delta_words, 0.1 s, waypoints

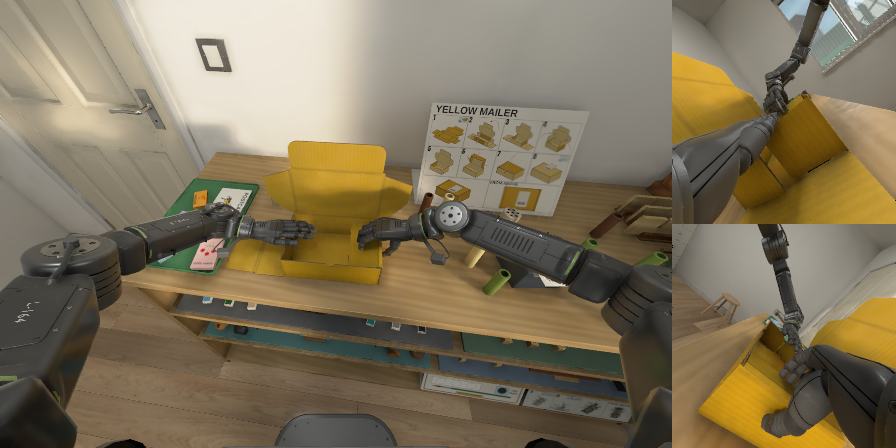R 91 518 371, -34 94 7, -92 -35 20, 48, tips 12 9 104, 18 69 105, 3 70 105, -10 69 102, -23 71 92. L -123 563 403, 54 84 -8, -84 53 -5, 23, tips 40 -89 63, 22 -120 81, 4 -129 85, -15 -122 82, -34 -102 73. Base. Head 0 49. Camera 583, 0 75 66, 100 0 0

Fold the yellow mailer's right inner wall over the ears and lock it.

R right 1 down 13 away 2 tipnear 1 tipright 7 close 2t500501500i499500500m500499500r500500500l500500500 L down 11 near 3 tipnear 1 open 1t504502501i500500500m500500500r500501501l498503502 B501501500 E500499
